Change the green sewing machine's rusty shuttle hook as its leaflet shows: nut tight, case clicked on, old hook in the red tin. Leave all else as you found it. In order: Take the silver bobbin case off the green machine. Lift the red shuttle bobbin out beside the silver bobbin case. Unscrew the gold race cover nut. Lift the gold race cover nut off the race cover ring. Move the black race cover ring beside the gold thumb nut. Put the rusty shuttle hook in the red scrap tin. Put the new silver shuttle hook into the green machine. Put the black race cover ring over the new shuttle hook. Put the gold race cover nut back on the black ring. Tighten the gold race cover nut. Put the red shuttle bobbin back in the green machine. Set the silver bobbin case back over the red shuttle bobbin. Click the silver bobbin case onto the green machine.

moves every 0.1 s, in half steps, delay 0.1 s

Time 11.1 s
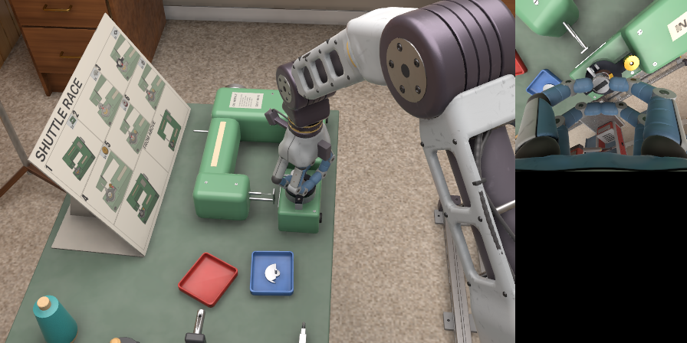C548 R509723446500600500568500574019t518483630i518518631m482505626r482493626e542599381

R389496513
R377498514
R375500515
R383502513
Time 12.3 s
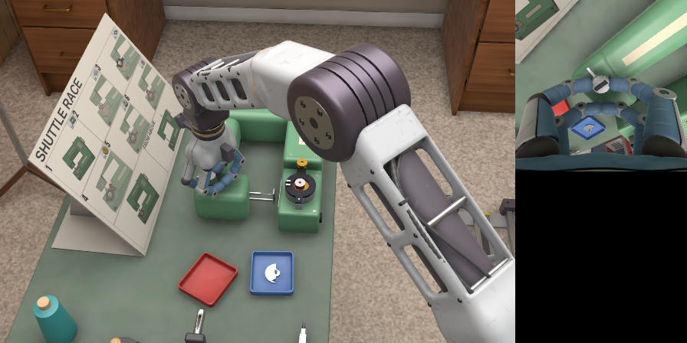C548 R470731451500600500568500574019t518483630i518518631m482505626r482493626e520619387

hold
Rt500505498i500491496m500499499r500502499
R500500500t500500501i500499500m500499500r500501500
Rt500499500i500501500m500501500r500499500
hold
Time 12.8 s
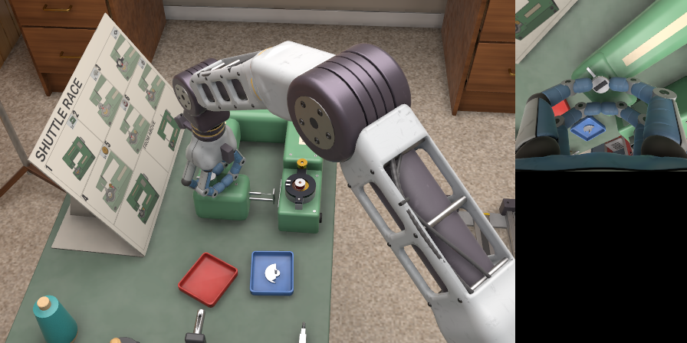C548 R470731451500600500568500574021t518481631i518519631m482506626r482493627e520619387

R500500500t500499499i500501500m500501500r500499500
Rm500501500r500499500
R500498500t500495499i500504499m500505500r500495500
R502484500t500492501i500508499m500513502r500488502
R504468499t500501500i500501500m500507503r500494503
R520464499t500501500i500501500m500508503r500493503
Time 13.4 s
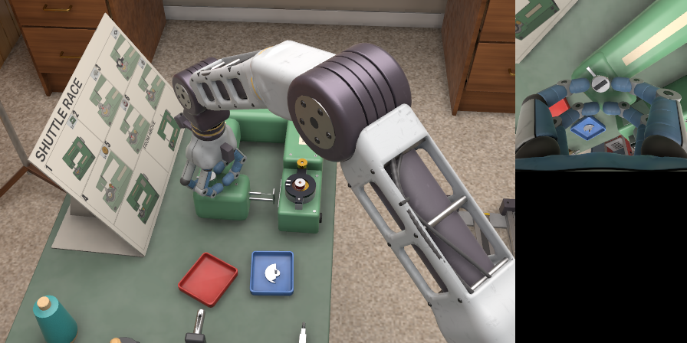C548 R470728450500600500568500574033t518475631i518524630m482514627r482485628e521617386

R542472496t500501499i500501500m500506502r500494502
R573484491t500499500i500501500
R600494489500498500500i500499500m500504501
R618500489
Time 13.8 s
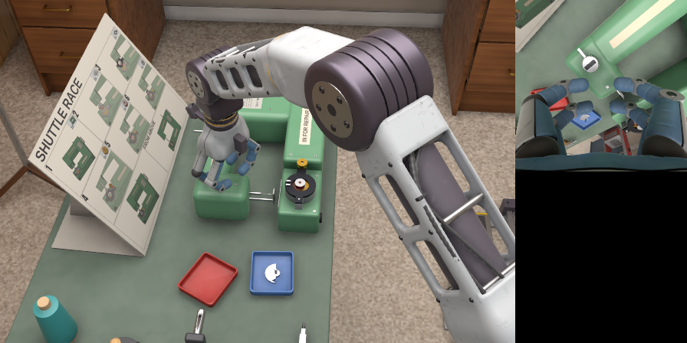C548 R481724449500600500567500574032t518477630i518524631m482521630r482479630e529609383

R621500486
R613500487
R597500488
R570500492
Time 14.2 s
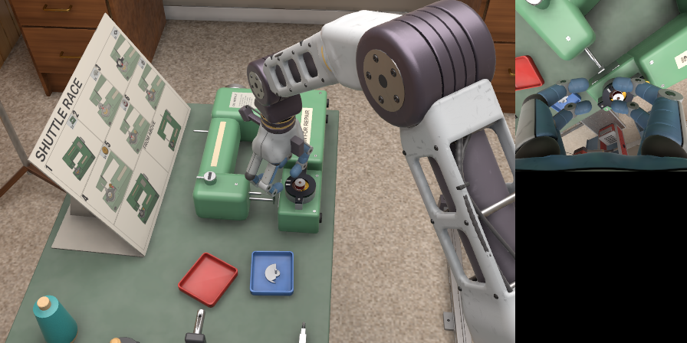C548 R508724446500600500567500574030t518477631i518523631m482522630r482478630e542600381

R544500496
R520502499
R508500499
hold
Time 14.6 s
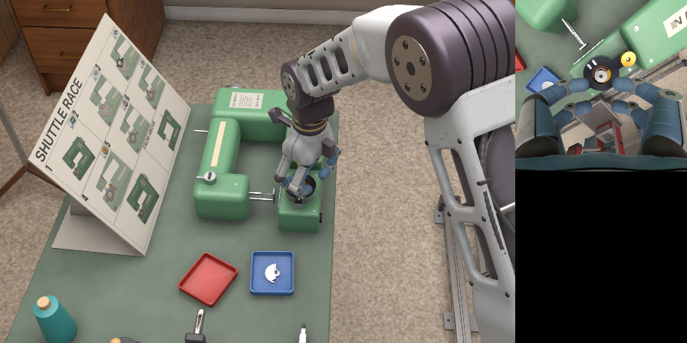C548 R514724445500600500567500574030t518477631i518523631m482522630r482478630e545598381

hold
R498500500
hold
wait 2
R500512500
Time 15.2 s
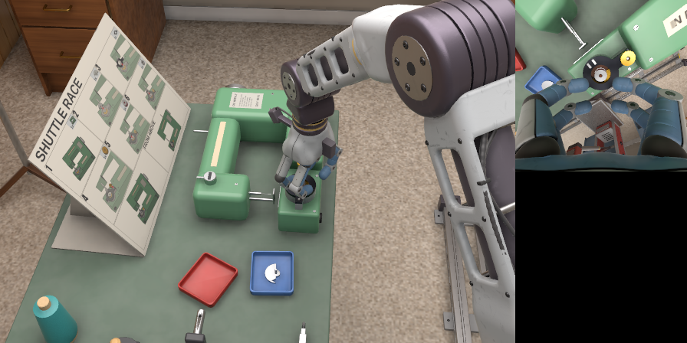C548 R514723445500600500567500574030t518477631i518523631m482522630r482478630e545598381

R498524500500498500500
R498528500
R498524500t500503500i500498500m500499500r500501500
R500518502t500507500i500495500m500495500r500505500
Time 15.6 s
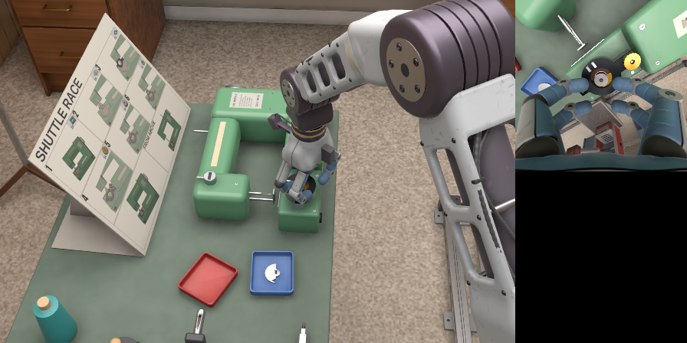C548 R513728445500600500566500575029t518477631i518522631m482522630r482478630e543601383

R500514500t500506500
R500508500t500501500i500498500m500498500r500502500
Rt500500499i500497499m500497499r500502499
Rt500498500i500499500m500499500r500501500
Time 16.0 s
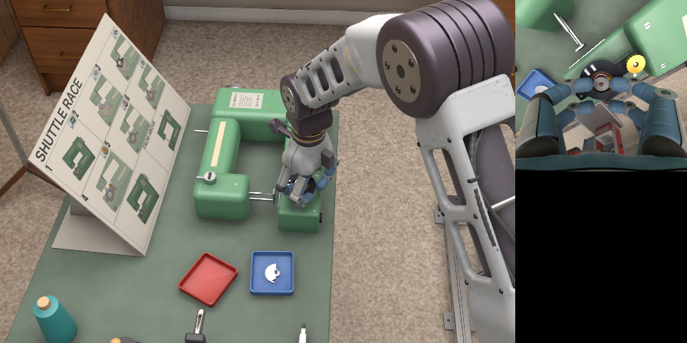C548 R513730445500600500566500575020t518482630i518518630m482517630r482482630e543602384

Rt500503500i500495500m500496500r500504500
Rt500504501m500496501r500504501
Rt500505500i500495500m500496500r500504500
Rt500500499i500498499m500499499r500501499
Rt500502498i500494497m500496498r500503498
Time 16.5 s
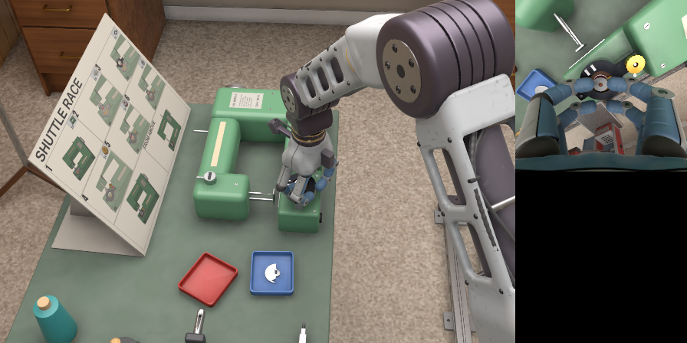C548 R513730445500600500566500575016t518484631i518516631m482513630r482487630e543602384

Rt500505496i500490494m500493496r500507496
Rt500506496i500490494m500492496r500508496
Rt500508497i500489495m500493497r500507497
Ri500488495
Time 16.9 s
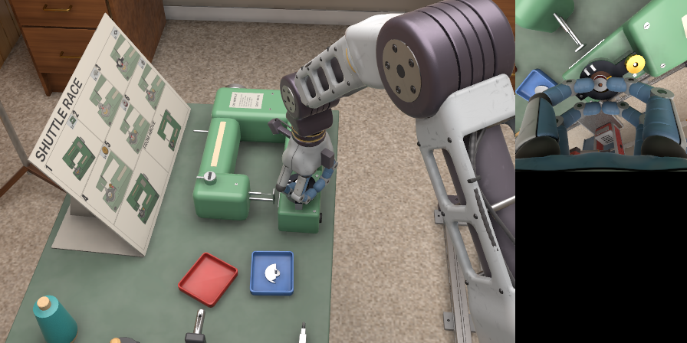C548 R513730445500600500566500575015t518484630i518515630m482507627r482493626e543602384

hold
R500502500i500488494r500503499
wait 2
R500486500
R498472500
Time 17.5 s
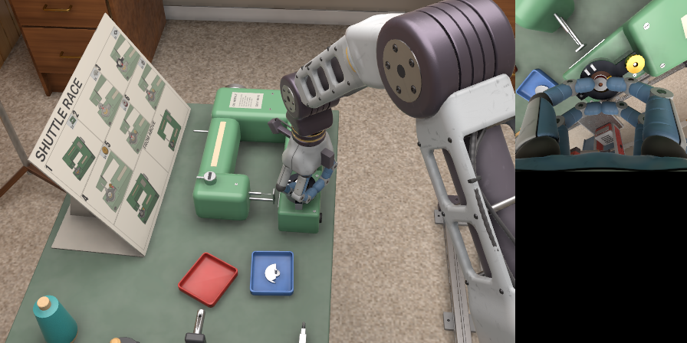C548 R513729445500600500566500575014t518485631i518515631m482506627r482493627e543601383

R488466502t500506496i500489494m500499499r500501499
R470472502t500505497i500491496m500500501r500500501
R440482507t500503498i500494497m500503502r500497502
R412494509i500495498m500504502r500496502
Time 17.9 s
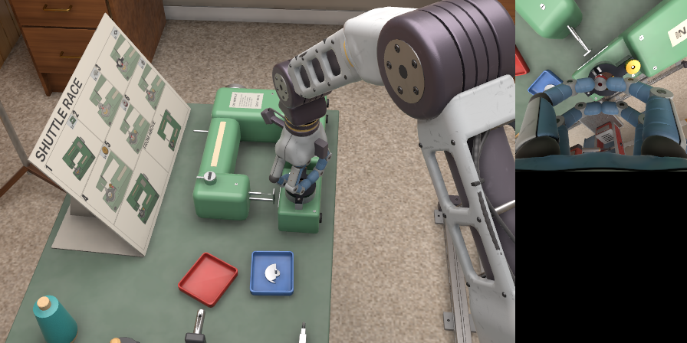C548 R507723446500600500566500575014t518484631i518515631m482507628r482493628e541600381

R393500512
R391500512
R408506510m500500499r500500501
R434514508i500494497r500501500
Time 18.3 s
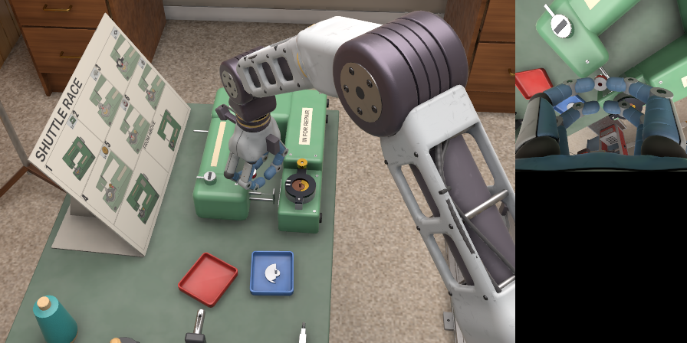C548 R485724449501600500566500575014t518484631i518515631m482510629r482490629e530608383

R466520505t500504498m500498499r500502499
R488526502m500499500r500501499
R500524500
R500518500500500502500
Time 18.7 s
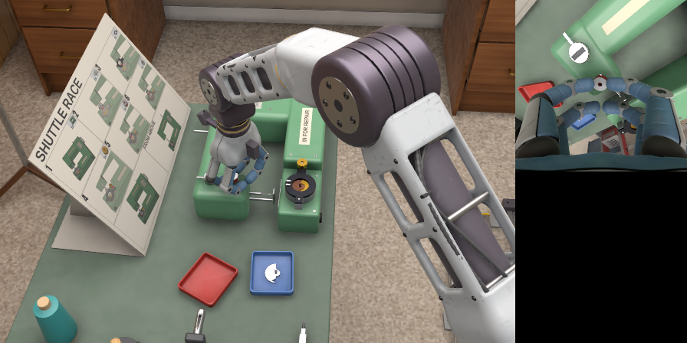C548 R481729449500600500566500575014t518484631i518515631m482509628r482491628e526613385

R500508500
hold
hold
Rt500503498i500495498
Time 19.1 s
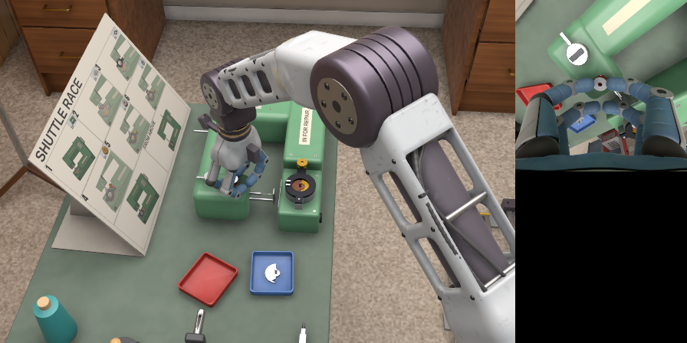C548 R481730449500600500566500575014t518484631i518515631m482509628r482491628e526613386

R500498500t500501499i500498499
Rt500499500i500501500
Rm500501500r500499500
Rt500499500i500502500m500502500r500498500
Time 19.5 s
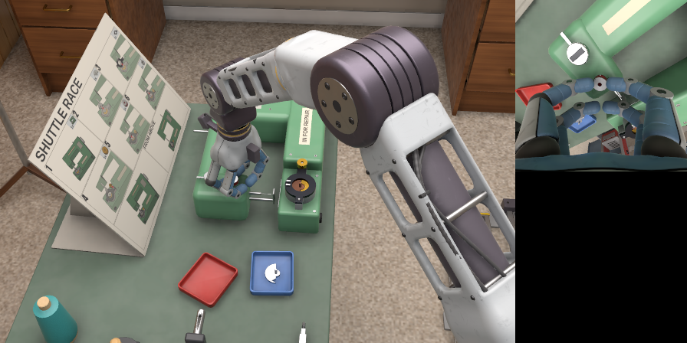C548 R481730449500600500566500575016t518484631i518515631m482509628r482491628e526613385

Rt500498500i500503500m500506501r500494501
R500498500t500495500i500506500m500510502r500491502
R502484500t500494500i500507500m500511502r500489502
R502466500500504500500t500502499i500499499m500503501r500498501
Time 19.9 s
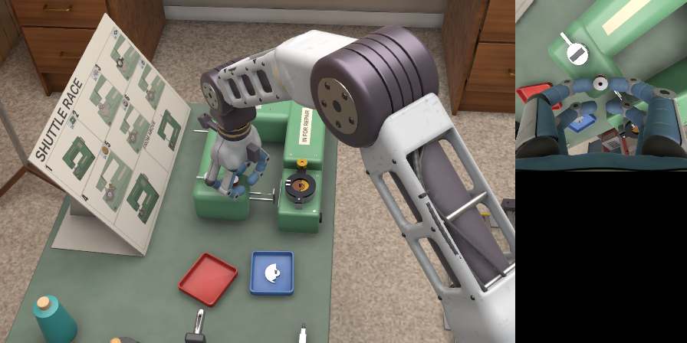C548 R481728449500600500566500575025t518479631i518520631m482518630r482483630e527612385

R512464500498522498500t500501500i500500499m500503501r500497501
R523474503497546496500t500499500i500501500m500502501r500498501
R535486507495574497500t500497500i500502500r500497500
R546494507493598497500m500502500
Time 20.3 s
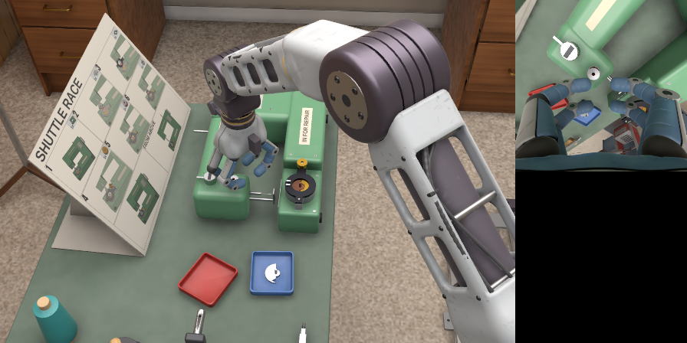C548 R487722450501600497591500542027t518478631i518521630m482521631r482479631e530609384

R552500510490612499500
R553500514490616499500
R554498520490616501500
R552498523490614503500
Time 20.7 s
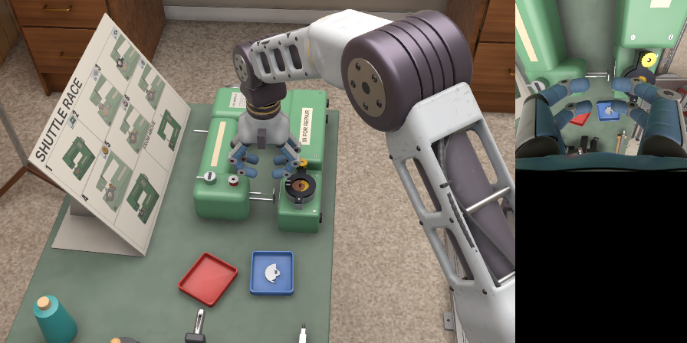C548 R496722452497600492595500470027t518478630i518521630m482522631r482479630e537608388

R552498525493608505500
R548500523495596505500
R537498517497572505500
R522500513498546502500
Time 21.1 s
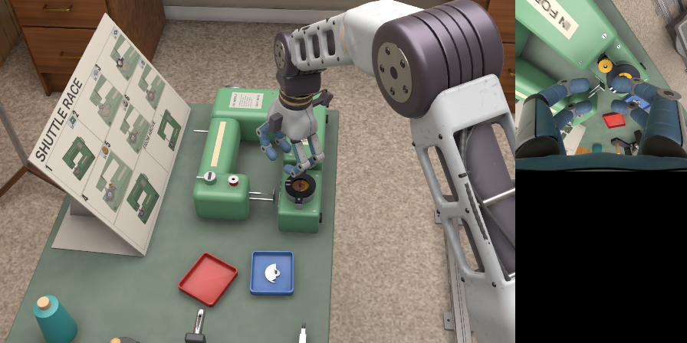C548 R506722457488599493555500416027t518478630i518521630m482522631r482479630e544606389

R511500504498524500500
hold
R500500500
hold
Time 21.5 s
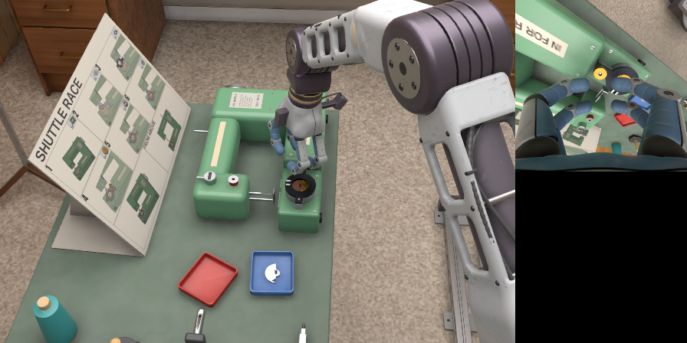C548 R507722458487599493545500411027t518478630i518521630m482522631r482479630e545606389

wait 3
R500512500
R502524502
R502528502
R500522500t500503500i500498500m500498500r500502500
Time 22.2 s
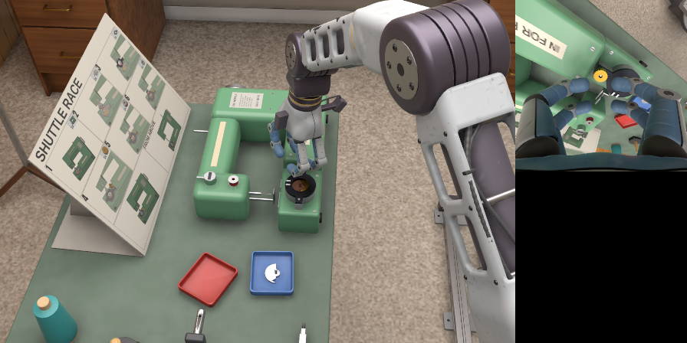C548 R507725458487599493545500411027t518478630i518521630m482522631r482479630e545608391

R500518500t500506500i500495500m500495500r500505500
R500514500
R500508500t500499500i500499500m500499500r500501500
Rt500501499i500497498m500496498r500503498
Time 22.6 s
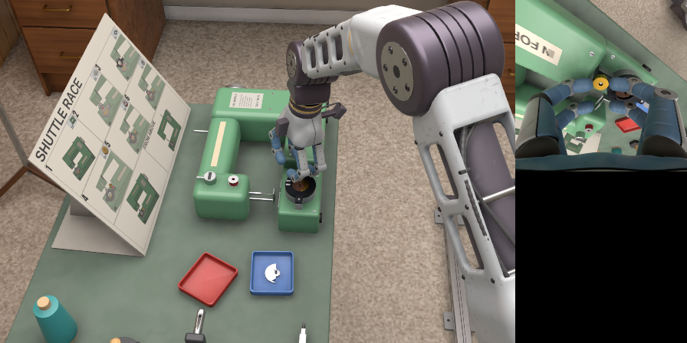C548 R507729458487599493545500411018t518483631i518517631m482517631r482483630e544609392

Rt500504497i500492496m500492496r500508496
Rt500508496i500488494m500488494r500512494
hold
Rt500507498i500488495m500493498r500507498
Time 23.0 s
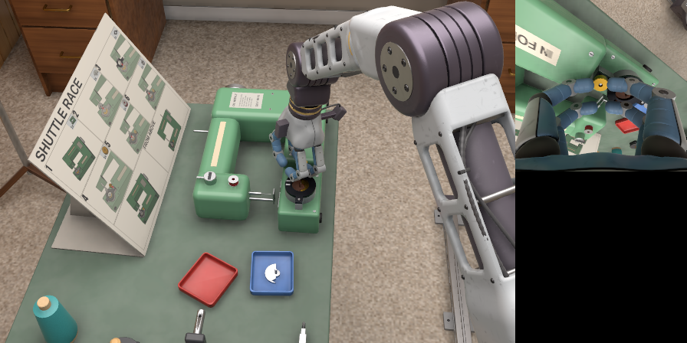C548 R507729458487599493545500411015t518484629i518515629m482509626r482491626e544609392

Rt500508498
Rt500508497i500487495r500503500
Rt500508496i500487494m500497499
R500502500
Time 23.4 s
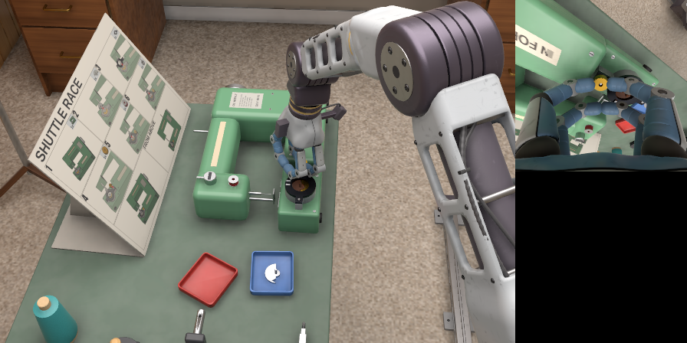C548 R507729458487599493545500411014t518485630i518515630m482507626r482494626e544609392

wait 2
R501502496500472500500
R505502493500442500500
R509502491500414500500
R513502490500398500500
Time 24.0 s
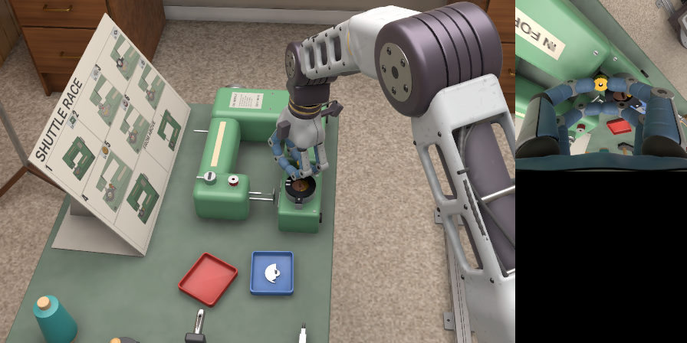C548 R508729457489599490568500426014t518485630i518515630m482507626r482494626e544610393

R515502492500390500500
R518502495500388500500
R518502499500386498500
R516502502500386498500
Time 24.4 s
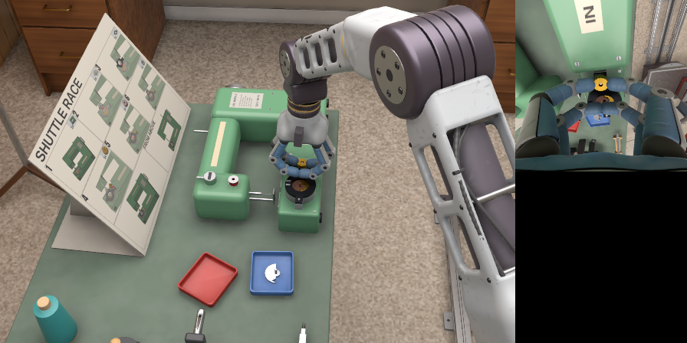C548 R512729455499599485600500498014t518485630i518515630m482507626r482494626e542612393

R515502506500388498500
R515502508500388500500
R514502512500388500500
R510502515500388498500
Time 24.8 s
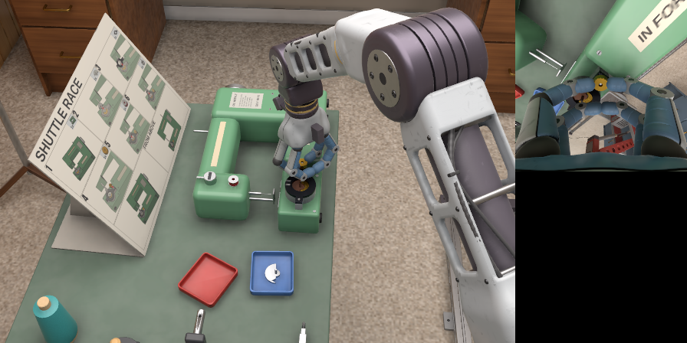C548 R515729457510599490569500572014t518485630i518515630m482507626r482494626e541611392

R506502515502388498500
R504502516502388498500
R500500516500388498500
R496500517500388498500
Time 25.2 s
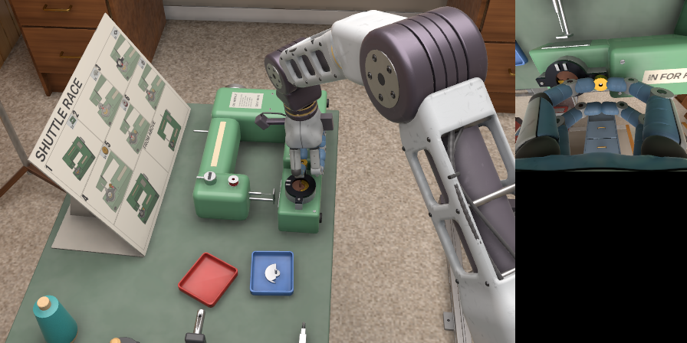C548 R516729460515599501495500600014t518485630i518515630m482507626r482494626e540610391

R494502515500388500500
R490502514500386500500
R488502512500386498500
R487500510502388498500
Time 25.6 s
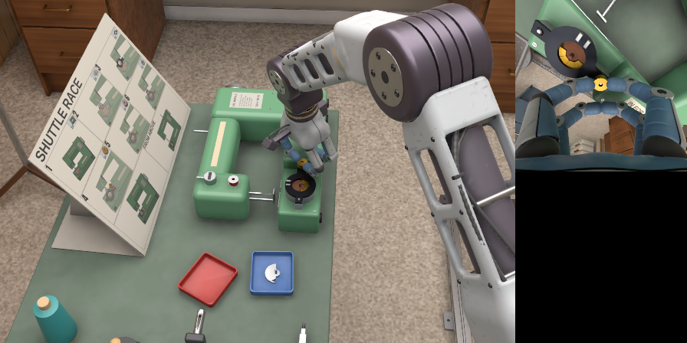C548 R514729464509599512417500556014t518485630i518515630m482507626r482494626e541608389

R485500506502390500500
R484502502500392500500
R484502500500394500500
R485502496500396500500
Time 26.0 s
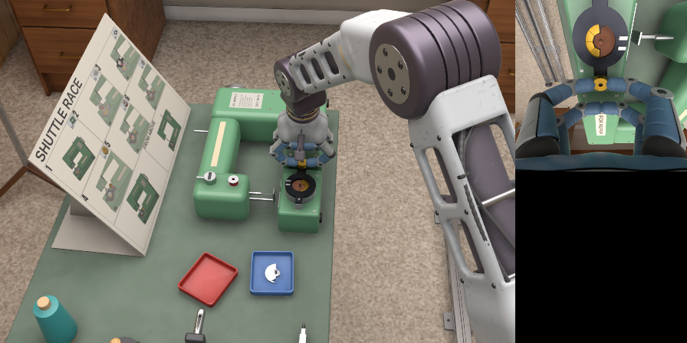C548 R511729465499599515401500490014t518485630i518515630m482507626r482494626e543606389

R487502494500398500500
R489500492502398500500
R490500489502396500500
R492502487500394500500
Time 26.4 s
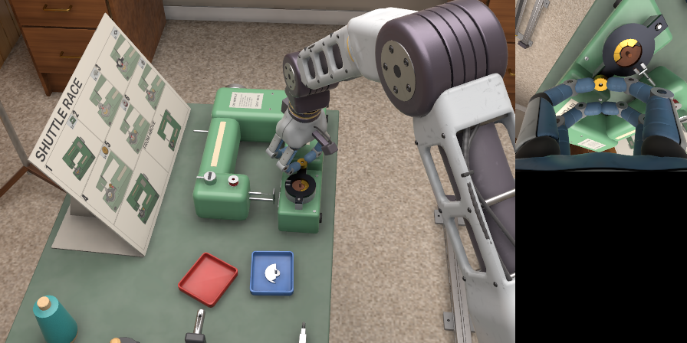C548 R508729463489599510434500425014t518485630i518515630m482507626r482494626e544606389

R494502487500400498500
R496502488500414500500
R499500492500440500500t500505498i500492496m500498499r500502499
R499500496500470500500t500501500i500499500m500499500r500501500
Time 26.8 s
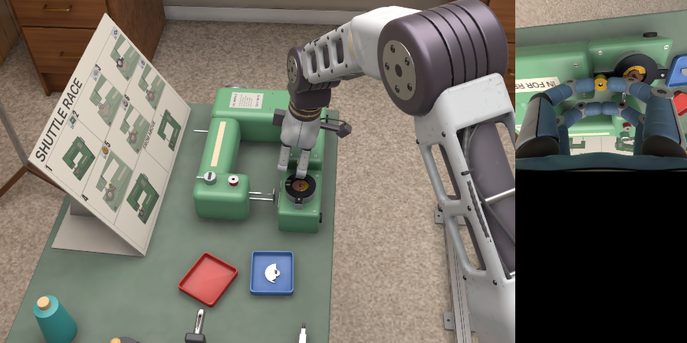C548 R507729460485599501495500400014t518485630i518515630m482507626r482494626e545608391

Rt500499500i500501500m500501500r500499500
R500500500
Rt500499500m500501500r500499500
Rt500499500i500501500m500502500r500498500
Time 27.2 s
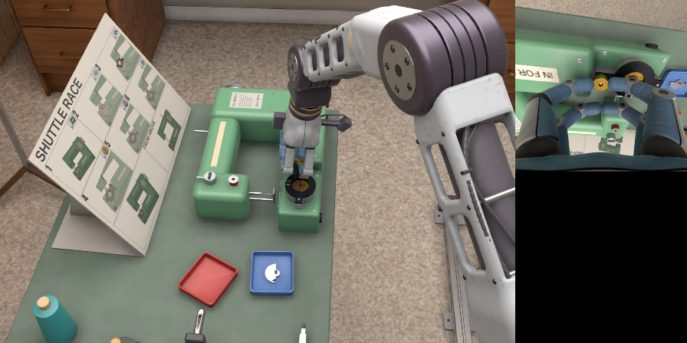C548 R507728460485599500502500400018t518483631i518517631m482508627r482492627e545608391

Rt500495500i500504500m500505500r500495500
R500500502500510500500t500494500i500506500m500509502r500491502
R501500506500536500500t500496500m500509503r500491503
R501500510500564500500t500500499i500501500m500507503r500492503
R504500512500586502500t500502500i500499500m500505502
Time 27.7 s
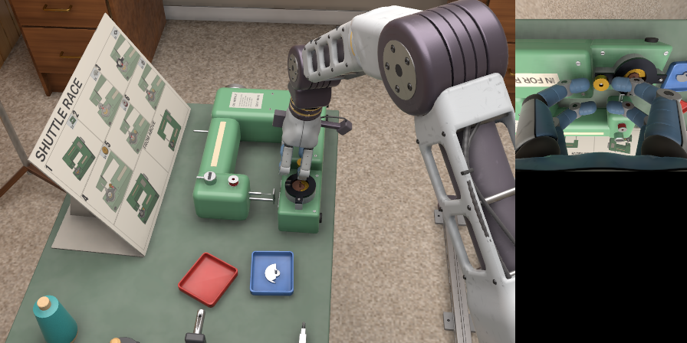C548 R507729461486599503478500402028t518478630i518522631m482517629r482483629e545607390

R506498513500600502500i500498500
R508498513500604500500
R510500511500604500500r500499501
R513502508500602500500
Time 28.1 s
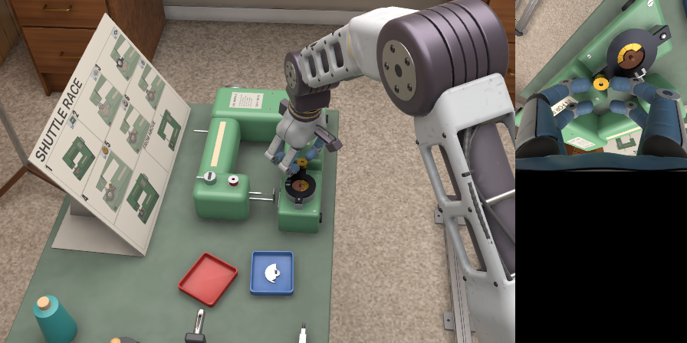C548 R509728464492599512418500443024t518480631i518520631m482520630r482480630e544606389

R513500506500602502500
R515500504500604502500
R516500500500606500500
R516500498500610500500
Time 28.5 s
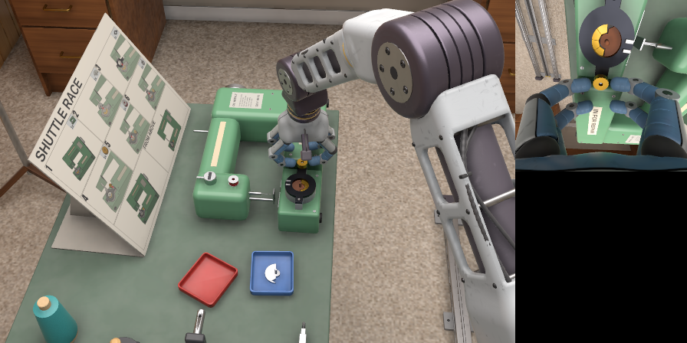C548 R513729465504599515403500524024t518480631i518520631m482520630r482480631e542606388

R515500494500612500500
R515500492500612502500
R510500488500612502500
R508500485498612500500
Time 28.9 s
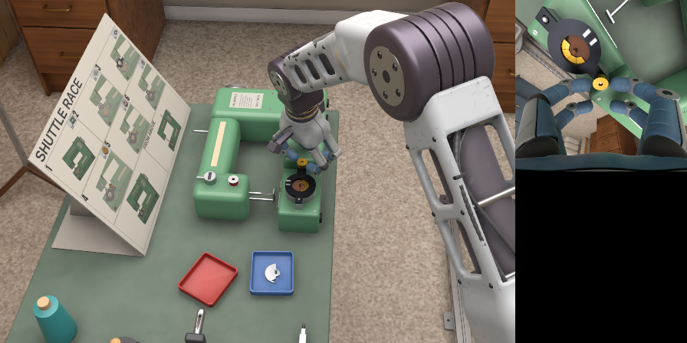C548 R516728463512599509443499582024t518480631i518520631m482520630r482480631e541608389

R506502483498614500500
R504502483500614500500
R500500484500612502500
R496500484500612502500
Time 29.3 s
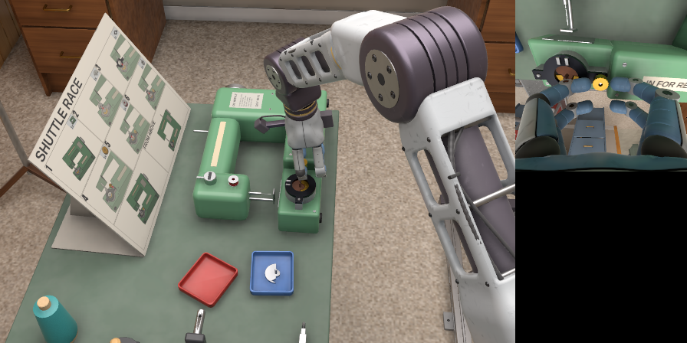C548 R516729459514599496531500595024t518480631i518520631m482520630r482480631e540611391

R494500485500612500500
R490500487498612500500
R488502490498612502500
R485502492500612502500
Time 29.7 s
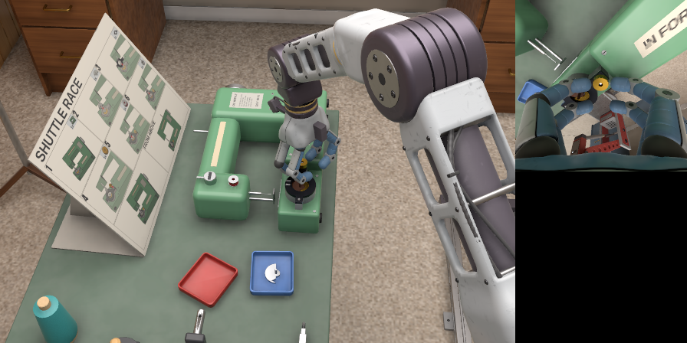C548 R514729456508599487586500551024t518480631i518520631m482520630r482480631e541612393

R483500494500612500500
R484500498500612500500
R484502502500612502500t500501500i500499500r500501500
R484502504500612502500t500504500i500496500m500496500r500504500
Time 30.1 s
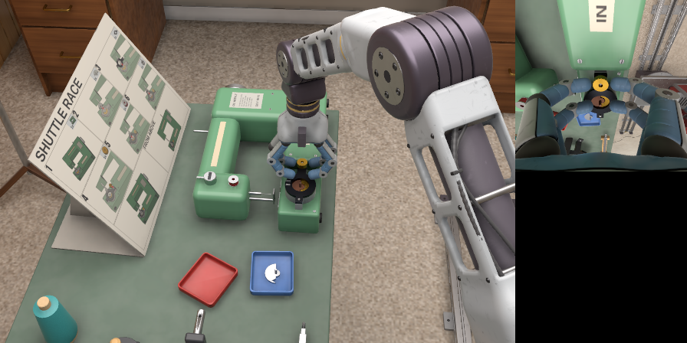C548 R510729456496599486596500472024t518480631i518520631m482520630r482480631e543611393

R487500508498612502500t500505500i500495500r500505500
R489498510500600502500i500495500m500495500r500505500
R491500509500582500500t500498500i500495500m500495500r500505500
R495500505500550500500i500501500r500505500
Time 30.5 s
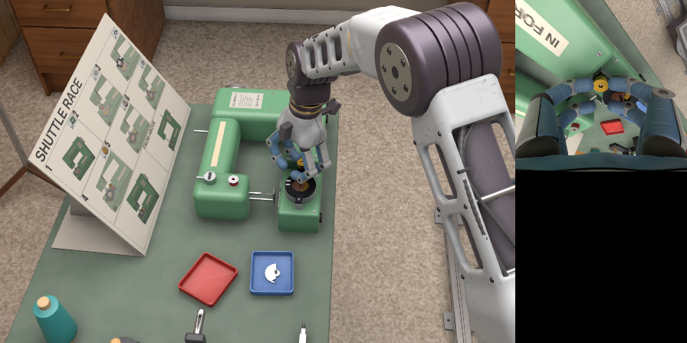C548 R508729457488599492554500416016t518483631i518516631m482515630r482485631e544609392

R499500504500522500500m500495501r500505500
Ri500501499m500495500r500505500
Rm500495500r500505500
Rm500495500r500505500
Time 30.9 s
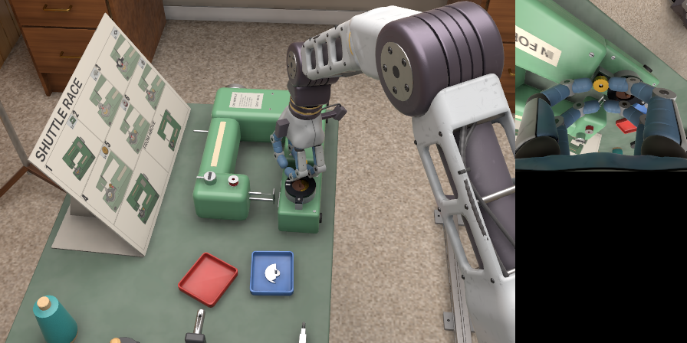C548 R507729458487599493545500411020t518481631i518517631m482509631r482491631e544609392

Rm500495500r500505500
Rt500504499i500497499m500498498r500503498
Rt500507497i500492496m500494495r500506495
R500500500500498500500t500510496i500488494m500490492r500510492
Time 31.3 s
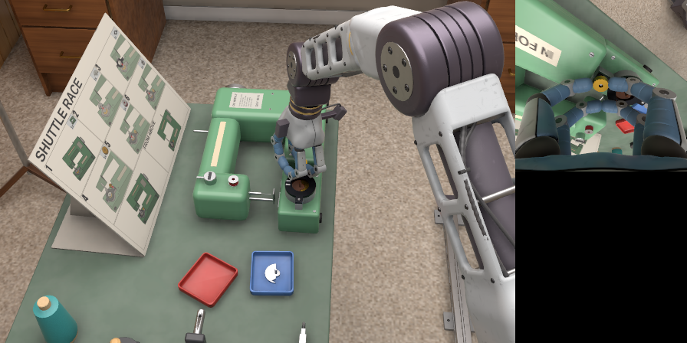C548 R507729458487599493545500411016t518484630i518516630m482507630r482494630e544609392

R502500498500480500500i500488494r500510493
R503500493500454500500t500508497i500487494m500489494r500511494
R507500491500424500500t500508496m500488494
R511498490500402500500
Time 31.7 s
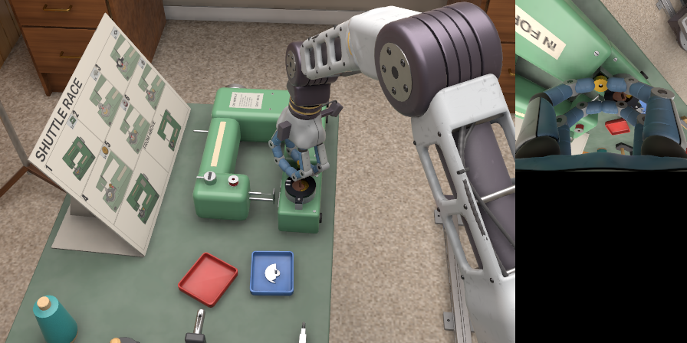C548 R508729457489599489571500429014t518485630i518515630m482506630r482495630e544610393

R515500492500392498500r500512493
R515500494500388498500
R516500498500388500500
R516500502500388500500
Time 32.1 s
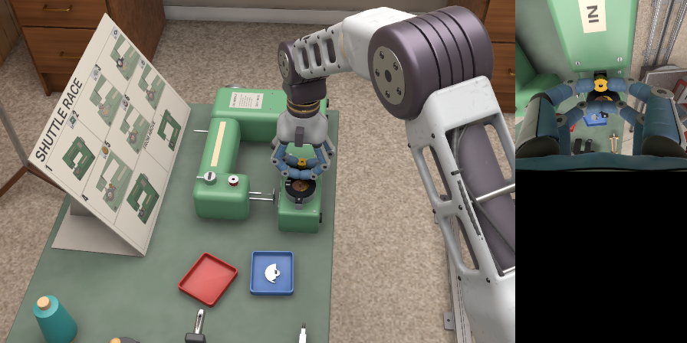C548 R512729455500599485600500502014t518485630i518515630m482506630r482495630e542612394

R517500504502388500500
R515500508502386500500
R514500510500386498500
R512500512500388498500
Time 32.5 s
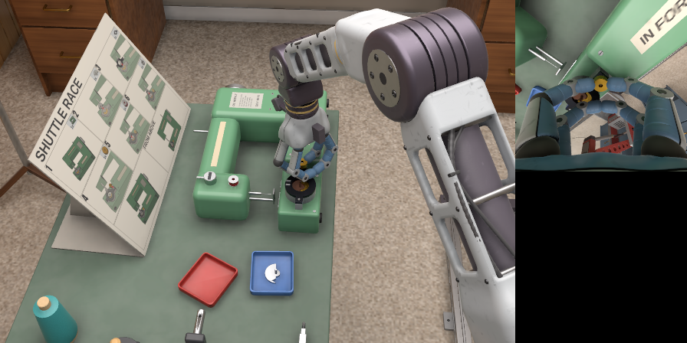C548 R515729457511599490566500575014t518485630i518515630m482506630r482495630e541612393

R508500515500388500500
R504500516500388500500
R502500516502388498500
R498500516502388498500
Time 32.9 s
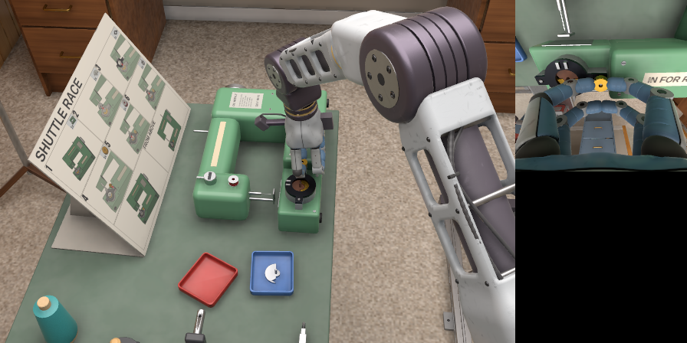C548 R516729460515599501490500600013t518486630i518515630m482506630r482495630e540610391

R494500517500388500500
R492500515500388500500
R490500514500388500500
R487500510500388498500
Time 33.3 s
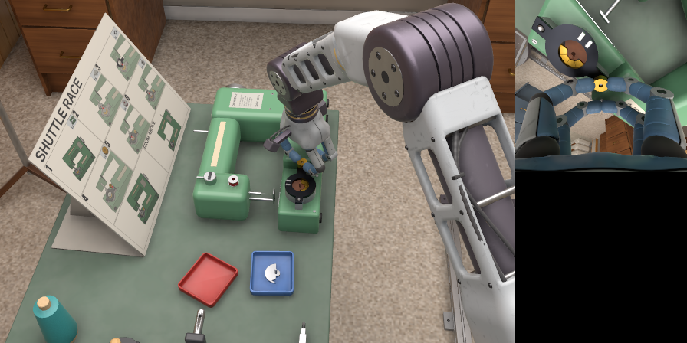C548 R515729464509599512421500561013t518486630i518515630m482506630r482495630e541608389

R485498506502388498500
R484500504500390500500
R484500502500394500500
R486500498500396500500
